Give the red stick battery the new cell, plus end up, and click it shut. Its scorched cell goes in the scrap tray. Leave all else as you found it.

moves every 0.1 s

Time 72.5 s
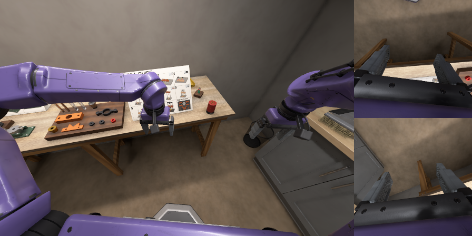C548 R588599313500600500400500506094e546507251 L482604322500600500400500506094e408531287

hold
R500497500 L500497500
R500491500e500491500 L500491500e500491500
R500482500e500482500 L500482500e500482500
R500473500e500474499 L500473500e500474500
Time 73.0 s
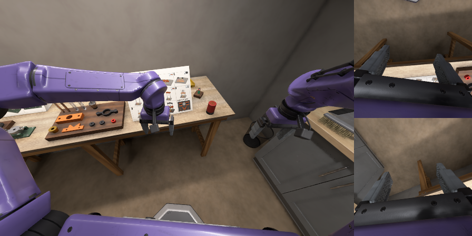C548 R588599313500600500400500506094e546506251 L482604322500600500400500506094e408530287

R500469499e500472498 L500468499e500472499
R500469500e500473498 L500469500e500472499
R500471500e500473499 L500471500e500473499
R500472500e500474500 L500473500e500473500
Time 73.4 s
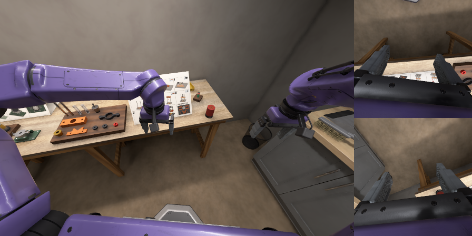C548 R588598314500600500400500506094e546506251 L482603322500600500400500506094e408530287

R500475500e500474501 L500475500e500474501
R500481500e500475503 L500481500e500476502
hold
hold
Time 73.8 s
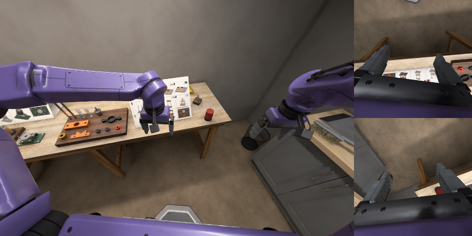C548 R588599314500600500400500506094e546507251 L482604322500600500400500506094e408531287

hold
hold
hold
hold
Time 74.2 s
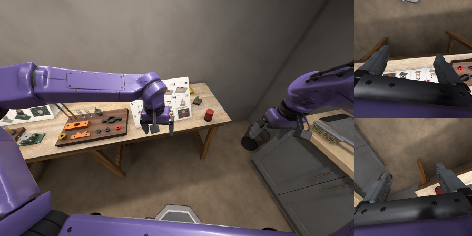C548 R588599313500600500400500506094e546507251 L482604322500600500400500506094e408531287

hold
L501500501501499500500
L502501505503498500500
L504502509505495500500
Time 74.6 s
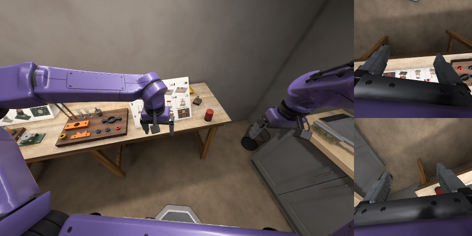C548 R588599314500600500400500506094e546507251 L483605322500600502400500505094e409530287

L505503514508493499500
L508504519511490498500e508495501
L511505524514489497500e511493500
L514504527516487496500e514491500
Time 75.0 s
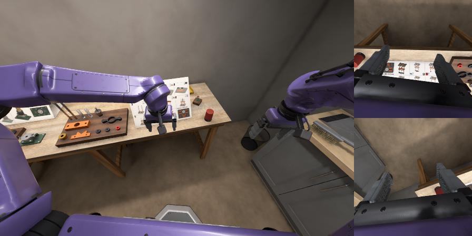C548 R588599314500600500400500506094e546507251 L486606329501599514400502494094e411529288

L517503530518486494500e515492500
L521502532519485491500e516491500
L524500533520484488500e518490500
L528499532520485485500e520490500
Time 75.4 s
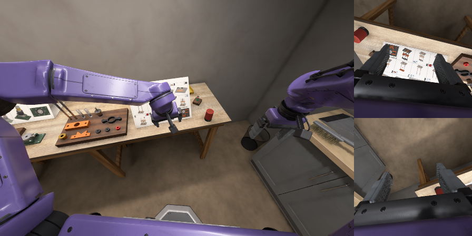C548 R588599314500600500400500506094e546507251 L493607340506593536404515478094e417526288

L532497529519487482500e521490499
L537497525517489479500e523490498
L540496520515491476500e524489497
L544495514511494475500e525489496
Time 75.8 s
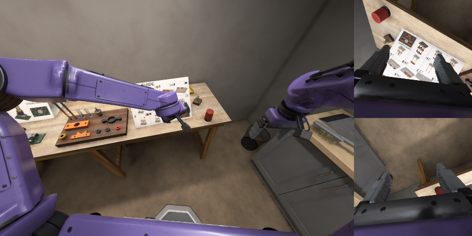C548 R588599314500600500400500506094e546507251 L505606348521581555414542471094e424523288

L546496506508499474500e525489496
L547497498504504475500e526490494
L547498489500509476500e526489492
L545501479496515480500e526489490
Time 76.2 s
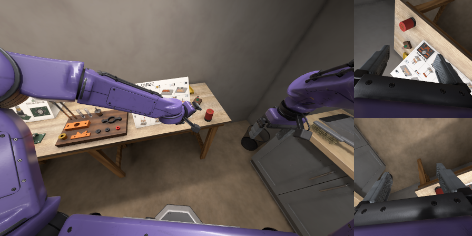C548 R588599313500600500400500506094e546507251 L520605348545569557428566476094e433519286

L540504468492521486500e526488488
L530510457490527495500e524488486
L516516451489531504500e522488484
L498521450488532512500e520489483
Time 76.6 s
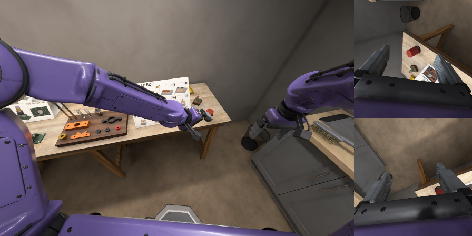C548 R588599314500600500400500506094e546507252 L530608334563571533428568491094e441515282

L479525454488530520500e518490483
L462526461489526527500e516490483
L451525469492522530500e515491484
L443521478494517532500e514492485
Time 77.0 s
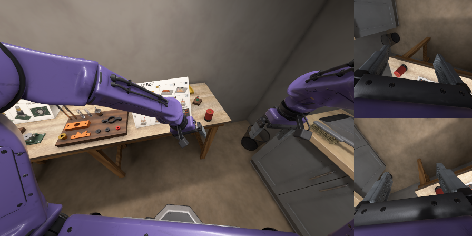C548 R588599314500600500400500506094e546507251 L519617322545589507411545508094e447512276

L441516486495513532500e513494486
L442510493497510530500e512495487
L447506497498507527500e511497489
L455502500499505522500e508497491
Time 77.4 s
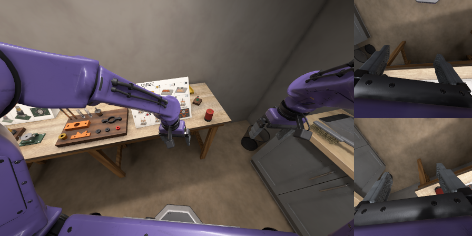C548 R588599314500600500400500506094e546507251 L500620319514599500403514518094e451510272

L465500501500503518500e507498494
L477498502500502512500e505498496
L488499501e503499498
L495499500e502500499
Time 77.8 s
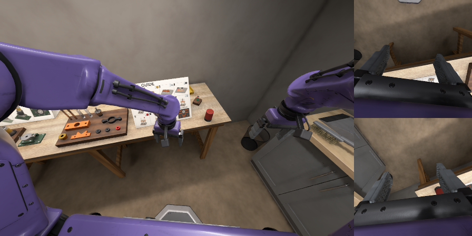C548 R588599314500600500400500506094e546507252 L492620319501600500402501520094e452510270

L499500500500500501500e501500499
hold
hold
hold
B501500499
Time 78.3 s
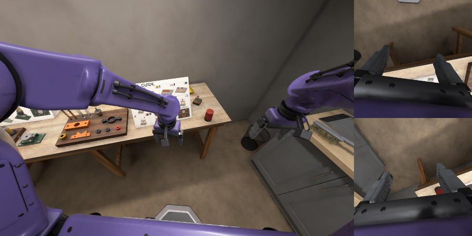C548 R588599314500600500400500506094e546507251 L492620319500600500402500520094e453510270

B507500495
B517500489
B529500481
B539499474
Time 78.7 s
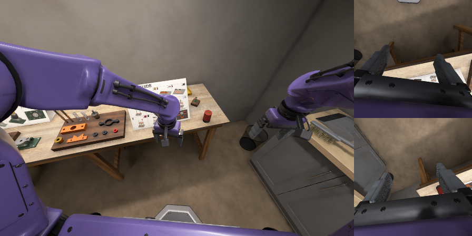C548 R588599314500600501400500506094e546507253 L492619320500600500402500520094e453510272

R502502505 B549498466
B557498462
B564498459
B568497456
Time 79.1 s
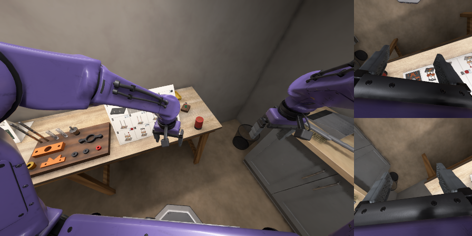C548 R588599314500600500400500506094e546507252 L492620319500600500402500520094e453510270

B571497452
R501501500 B572497453
B571497454
B568497454
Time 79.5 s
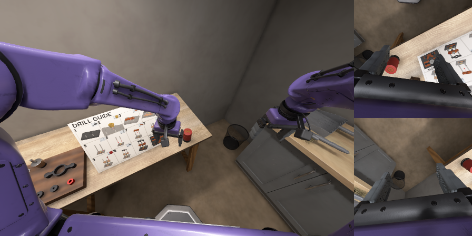C548 R588599313500600500400500506094e546506251 L492620319500600500402500520094e453510269

B564497458
R500499498 B558498463
B550498468
B541499474
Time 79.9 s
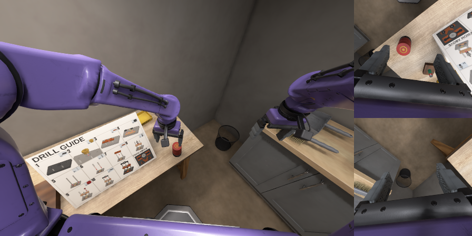C548 R588600313500600500400500506094e546506250 L492620319500600499402500520094e453510269

B531499480
B520499488
R499499497
hold
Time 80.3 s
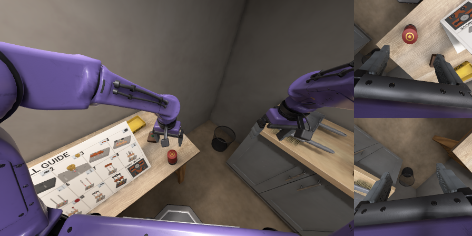C548 R588600313500600500400500506094e545506250 L492620319500600499402500520094e452510269

R498498497
L499499498
hold
hold
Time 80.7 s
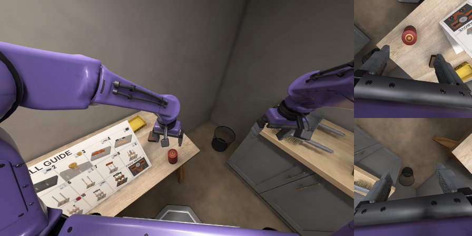C548 R588599314500600500400500506094e546507252 L492620319500600500402500520094e453510270

hold
hold
hold
hold
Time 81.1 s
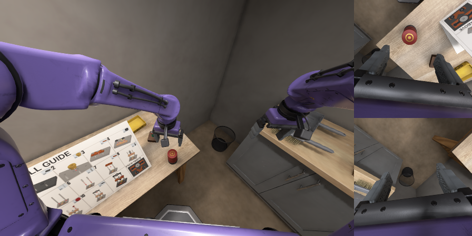C548 R588599313500600500400500506094e546507251 L492620319500600500402500520094e453510270

hold
hold
R492506500497505502500e504500503 L503509500
R484511498494510503500e508500507 L507519499500499500500
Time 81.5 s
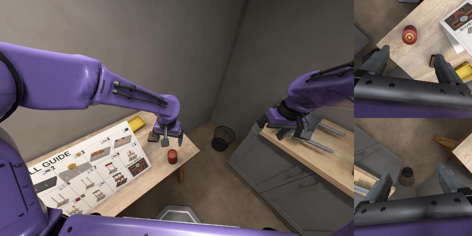C548 R588600313500600500400500507094e546507251 L492620319500600500402500520094e453510270

R475517498490516505500e514500510 L509533499
R472519498488519506500e513502514 L509541500500498500500
R469520499488520507500 L506542501
R468521498488520507500e510505519 L503536501
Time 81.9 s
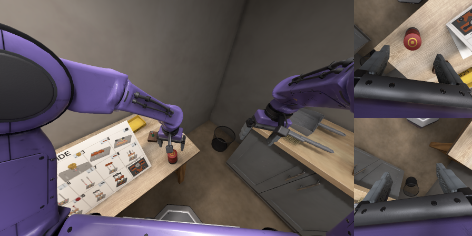C548 R579606313492599488404496527094e549507256 L495632319500600499402500518094e459515276

R467520498488520507500e513505519 L500522500
R467520498488521507500e513506520 L499511499
R468520498487521507500
R468520498487521507500
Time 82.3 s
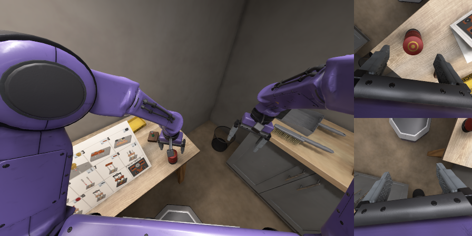C548 R568613312480595477414494550094e553509263 L495638319500600500402500518094e462518279

R468520499487520507500
R467520499488520507500
R467520500488520507500
R467520499489520507500
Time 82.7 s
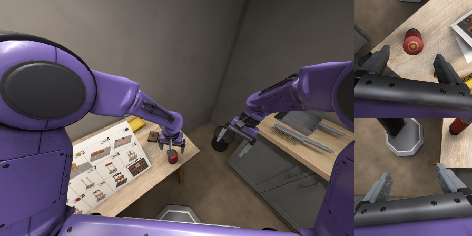C548 R558619312469590470426497567094e555513270 L495638319500600500402500518094e462518279

R466520500490520509500
R464521501493520511500e512511517
R463522502494521513500e515512517
R462522502496521513500
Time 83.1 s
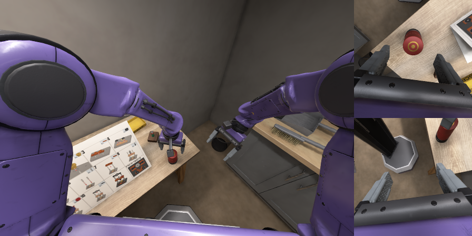C548 R545627312450581470447498585094e559517276 L495638319500600500402500518094e462518279

R462522503496521514500
R462522503497520514500
R464522504496520514500
R465521504496520514500e522520518
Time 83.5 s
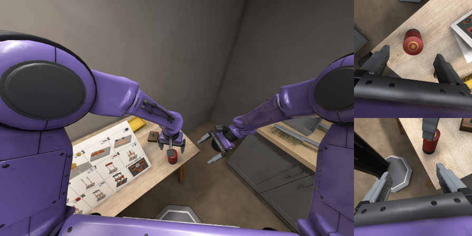C548 R532634313432571481469496595094e566522282 L495638319500600500402500518094e462518279

R468520504496521514500
R470519504497521513500
R473519504497521513500
R476520504497520514500
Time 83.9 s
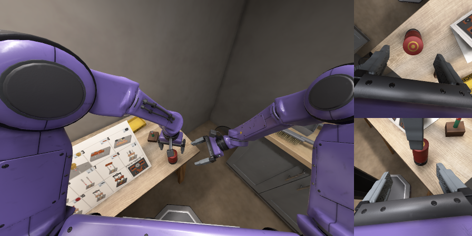C548 R521641314419558496493498600094e574530288 L495638319500600500402500518094e462518279

R476530503498518516500e531549523
R476540503500515517500e527565527
R482545503501512516500
R490540503502510514500
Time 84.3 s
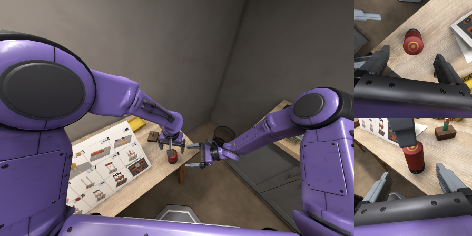C548 R513652316410542511512501599094e583549296 L495638319500600500402500518094e462518279

R498527502502507509500
hold
hold
hold
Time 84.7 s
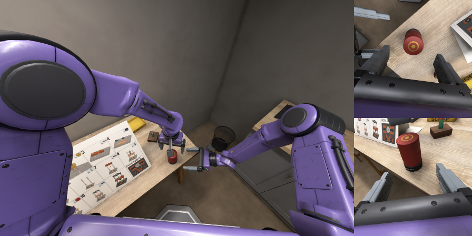C548 R512659316408534517518500598094e588560298 L495638319500600500402500518094e462518279

hold
hold
R489503501500500500482 L500508500500500500478
R478506502 L500517499
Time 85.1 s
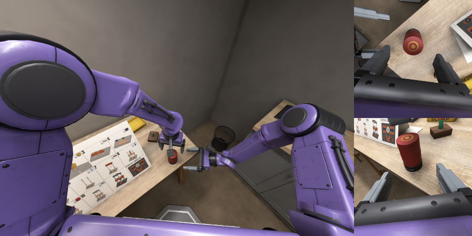C548 R513659316408534517518500598094e588561298 L495638319500600500402500518092e462518279

R470509504 L500525499
R469511505e482515508 L499528500e508515515
R471511505e481514507 L499528500e505517517
R472511505e481514507 L500528500e505517517
